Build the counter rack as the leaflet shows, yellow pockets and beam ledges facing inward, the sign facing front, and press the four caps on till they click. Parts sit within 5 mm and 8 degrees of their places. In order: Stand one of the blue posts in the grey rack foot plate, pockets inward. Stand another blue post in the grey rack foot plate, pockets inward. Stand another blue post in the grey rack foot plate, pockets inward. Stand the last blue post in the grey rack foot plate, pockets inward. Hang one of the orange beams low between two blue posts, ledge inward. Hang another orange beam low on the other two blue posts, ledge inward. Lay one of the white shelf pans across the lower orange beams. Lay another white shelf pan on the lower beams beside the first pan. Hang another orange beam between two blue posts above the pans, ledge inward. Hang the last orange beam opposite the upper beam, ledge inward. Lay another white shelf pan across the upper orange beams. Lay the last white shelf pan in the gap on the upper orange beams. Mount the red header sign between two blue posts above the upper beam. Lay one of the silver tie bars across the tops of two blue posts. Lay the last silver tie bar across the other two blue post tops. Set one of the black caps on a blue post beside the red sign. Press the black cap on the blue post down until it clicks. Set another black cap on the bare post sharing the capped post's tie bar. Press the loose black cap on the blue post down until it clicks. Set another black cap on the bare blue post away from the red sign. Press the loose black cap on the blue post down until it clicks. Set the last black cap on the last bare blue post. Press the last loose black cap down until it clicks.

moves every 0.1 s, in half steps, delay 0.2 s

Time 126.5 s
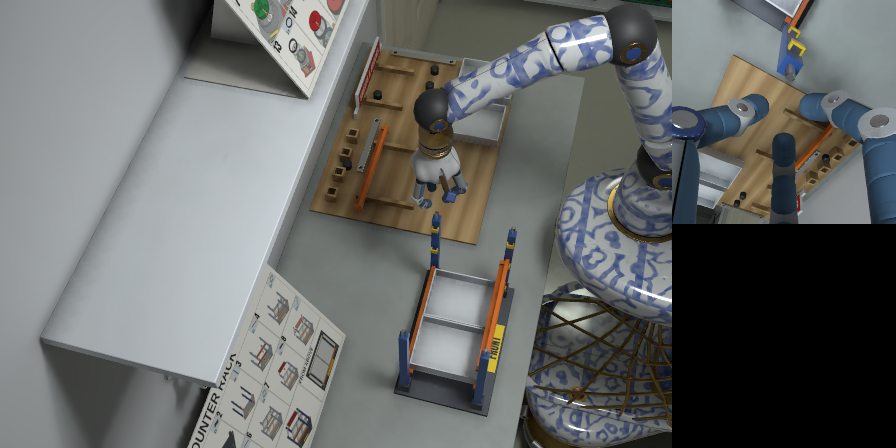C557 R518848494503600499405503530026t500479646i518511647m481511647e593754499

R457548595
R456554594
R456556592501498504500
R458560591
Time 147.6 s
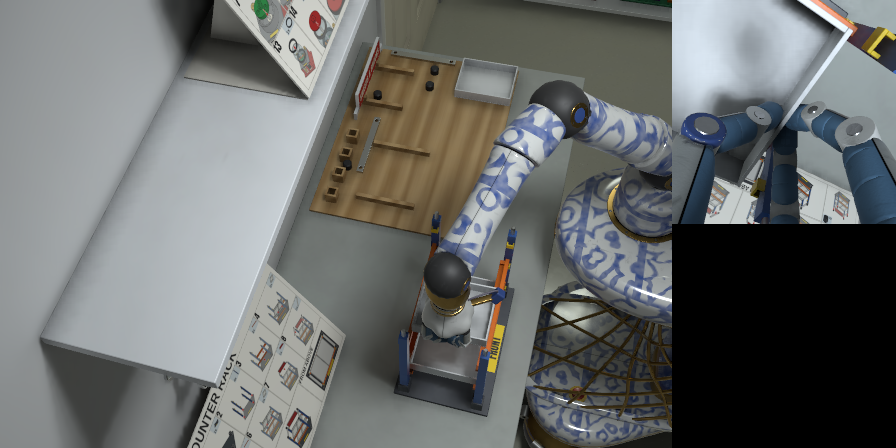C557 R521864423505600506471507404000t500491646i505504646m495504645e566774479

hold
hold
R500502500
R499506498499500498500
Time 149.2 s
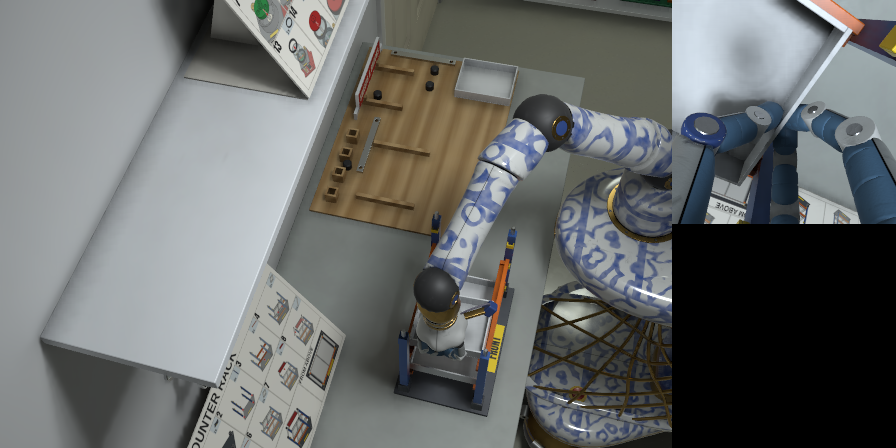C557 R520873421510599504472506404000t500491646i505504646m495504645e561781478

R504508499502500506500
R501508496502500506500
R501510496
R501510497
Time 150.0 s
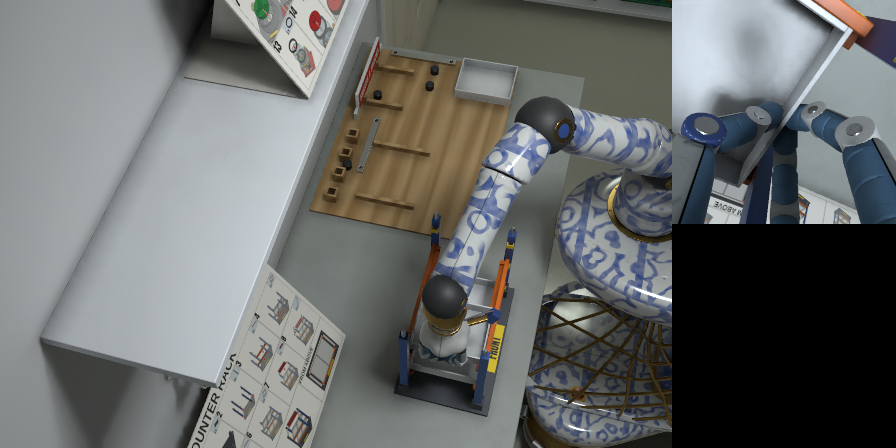C557 R520877421504600505472506404000t500491646i505504646m495504645e562780477

hold
R500502500t500511494i487492491m512492492
Rt500501500i499500500m501500500
Rt500499500i501500500m499500500
Rt500499500i501501500m499501500
Rt500498499i501501499m498501499
Rt500498499i502501499
Rt500493500i507503500m494503501
Rm493503501
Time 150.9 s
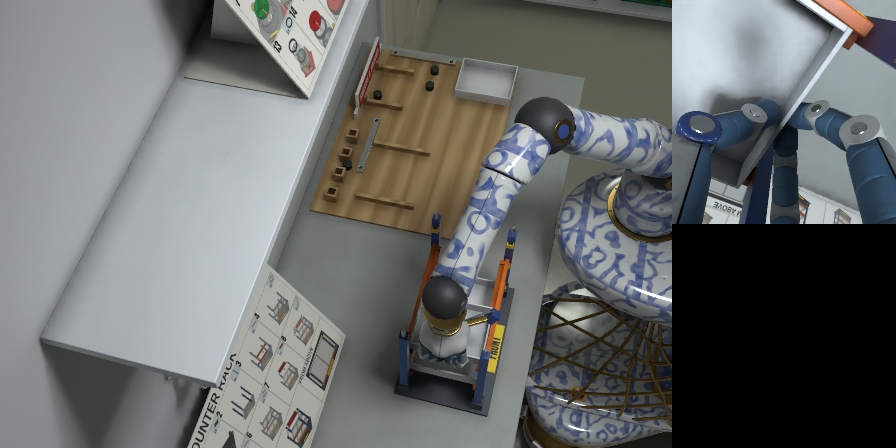C557 R520877421504600505472506404005t500488646i507506646m492506645e562781477

Rt500497500i506502501m494502501
hold
R500488500
R500466500
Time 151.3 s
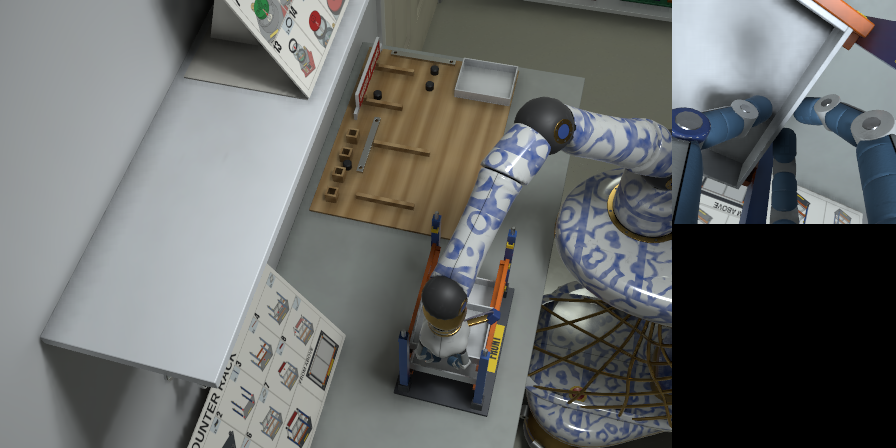C557 R520877421504600505472506404018t500482646i514508646m486508646e562781477

R503446508t500497500i503502500m497502500
R507432521
R514422540
R519416561
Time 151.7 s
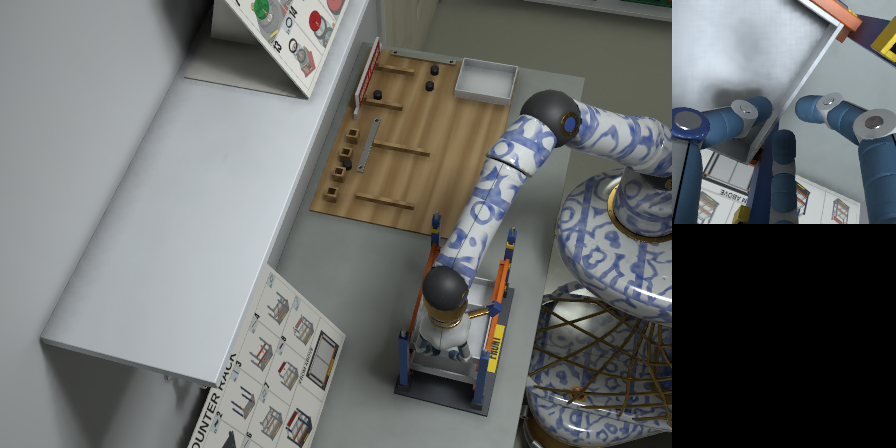C557 R520869422504600504471505404022t500481646i516509646m484509646e564778478

R526424580500500500500
R529442596
R533464607
R533482613
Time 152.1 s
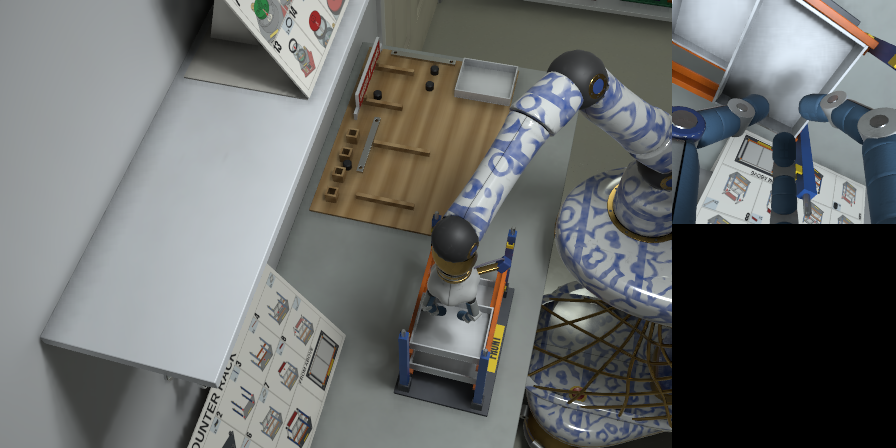C557 R524852436503600504471505404025t500479646i518510646m482510646e574766488

R534498615
R532512618
R532522616
R531526614e551484525
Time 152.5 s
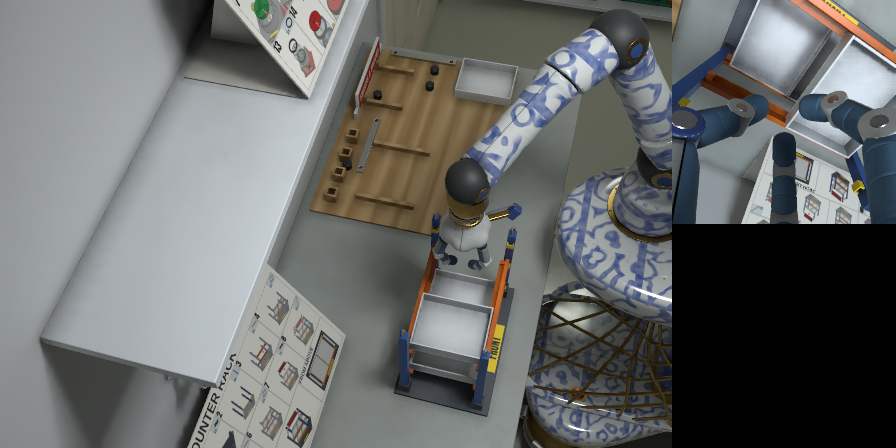C557 R532849460503600504471504404025t500479646i518510646m482510646e590755498

R529530613
R527530614500500500500
R524530612
R523528615
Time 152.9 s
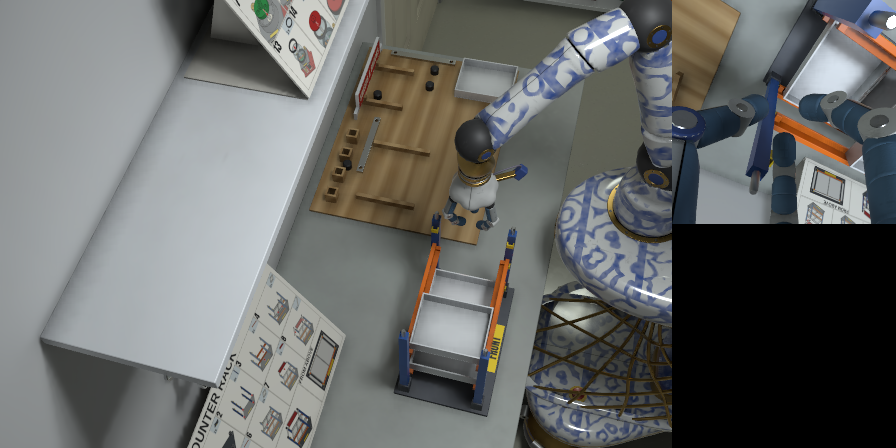C557 R538856485504600503471504404025t500479646i518510646m482510646e602751503

R519526616
R519524616
R517522617
R515522617
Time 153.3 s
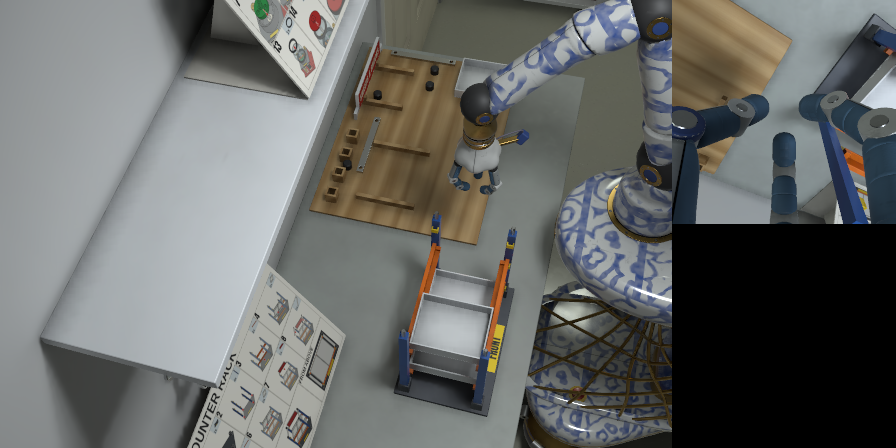C557 R543862510503600502471503404025t500479646i518510646m482510646e606751508

R517522617
R519522616501500502500
R517522617
R519524616e503524564
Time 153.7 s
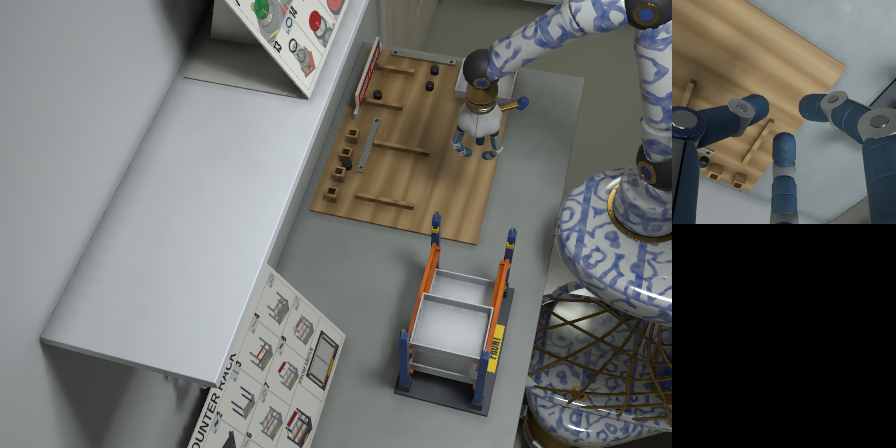C557 R547867535503600502471503404025t500479646i518510646m482510646e606753517

R521526615
R523530615
R525532614500500500500
R526534612
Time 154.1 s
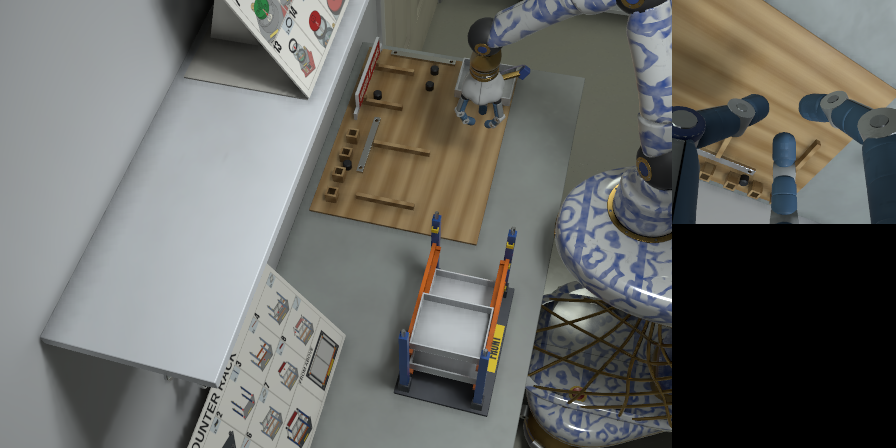C557 R551872560503600501471502404025t500479646i518510646m482510646e607758530

R526538612501500502500
R527544607
R526550605501500502500
R525558602
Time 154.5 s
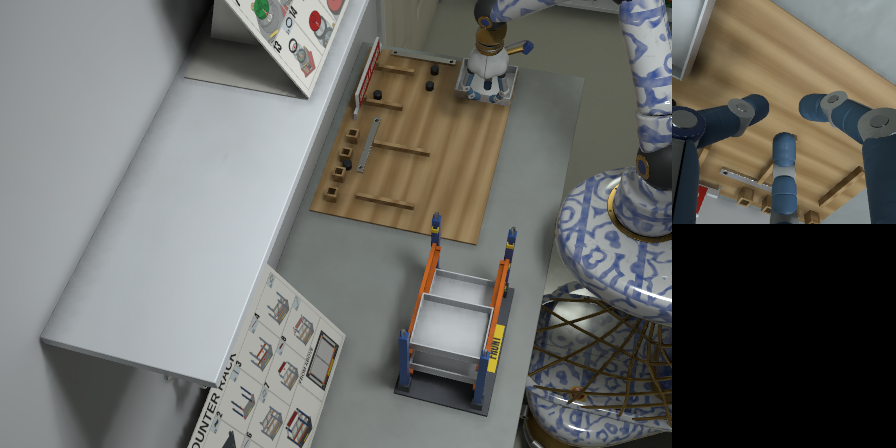C557 R557880585502600500472501404025t500479646i518510646m482510646e608767545

R521566586501500502500
R513574563
R507572538
R501560515
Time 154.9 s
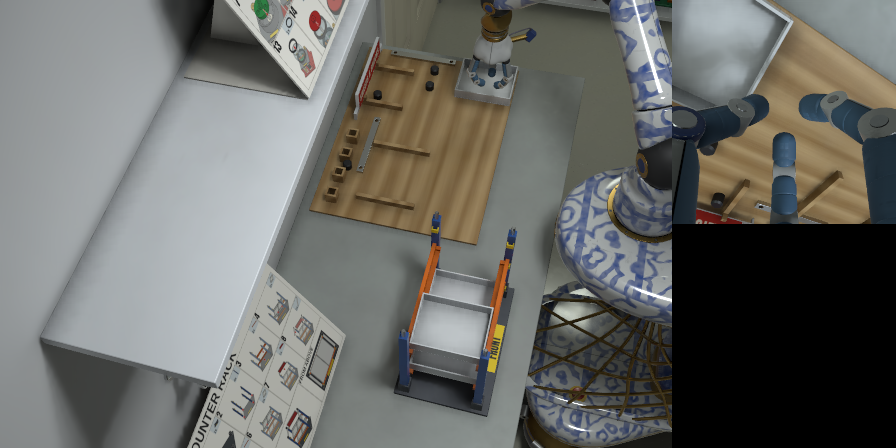C557 R563894604501600499472499404025t500479646i518510646m482510646e609781558

R498540501
R497518499
R497504499
hold
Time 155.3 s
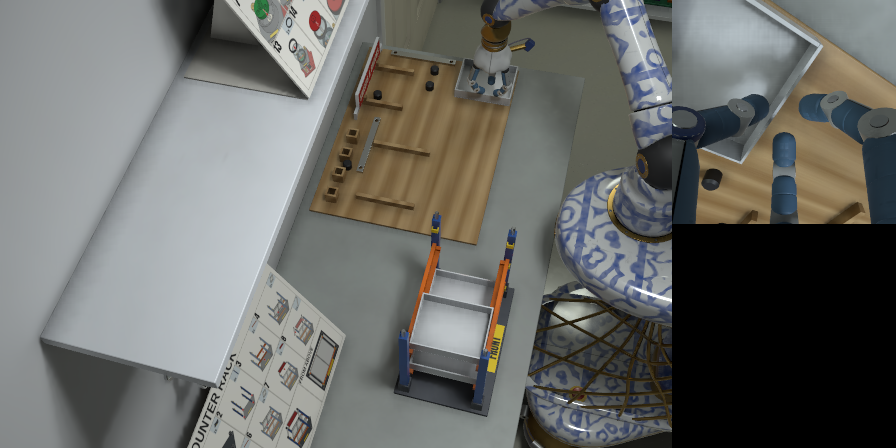C557 R563904608501600499472500404025t500479646i518510646m482510646e607790564

hold
hold
R490508501
R480516505500502500500
R480522505
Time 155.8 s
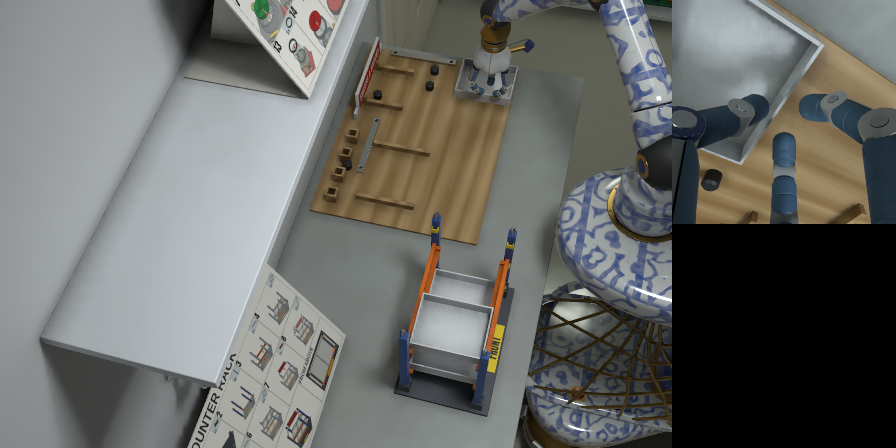C557 R563905608501600500472500404025t500479646i518510646m482510646e607790564

R486526503
R494526502
R498524501t500502500i498499500m501499500
R500514500t500504500i496498500m503498500
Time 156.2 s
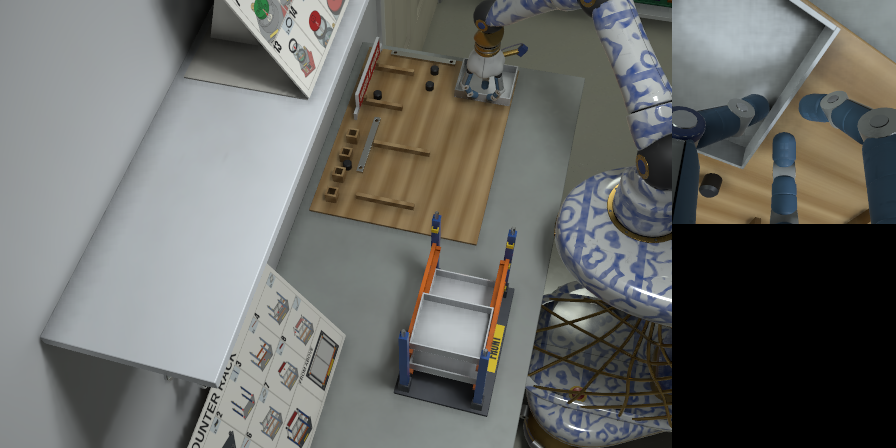C557 R559910608501600500471500404025t500479646i518510646m482510646e604794566

R500506500
Rt500504500i496497500m503498500
Rt500504500i496497500m504498500
Rt500504500i496497500
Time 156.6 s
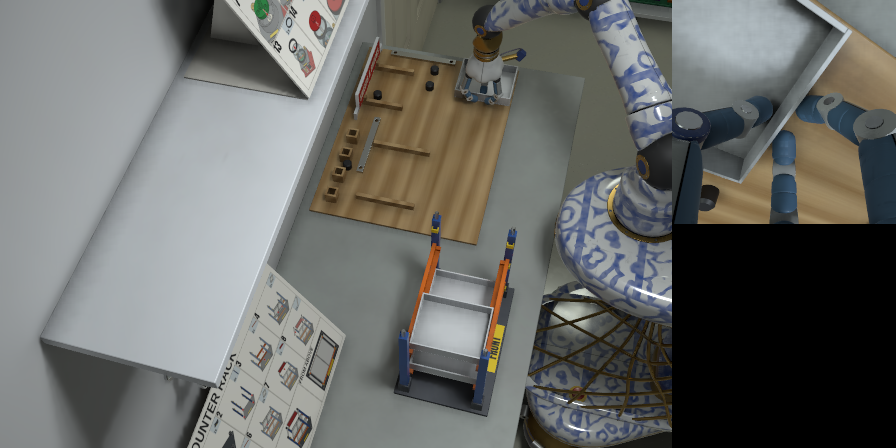C557 R559913608501600500471500404019t500483646i515509647m484509646e603797567

Rt500504500i496498500m504498500
Rt500504500i495498500m504498500
Rt500504501i495497500m504498501
Rt500499500i495497499m504498500
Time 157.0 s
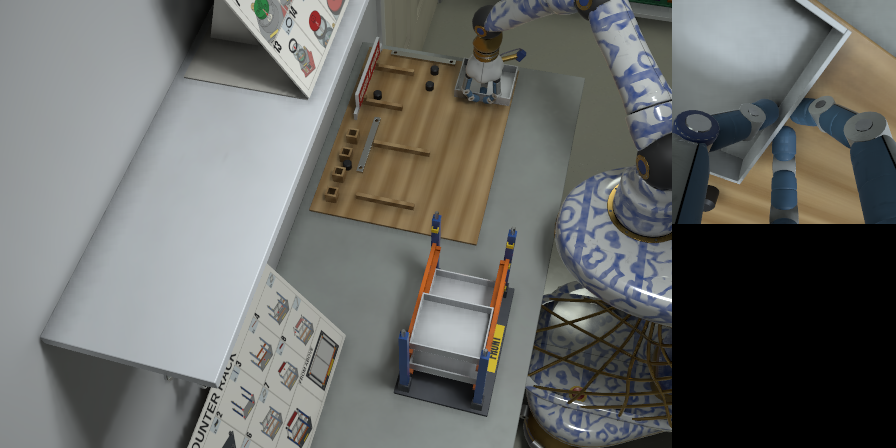C557 R559913608501600500471500404010t500487646i511506647m488507646e603797567

Ri495496499m505497500
Rt500506498i494496497m505496497
Rt500515493i485491489m514491490
Rt500522488i477486481m522487482
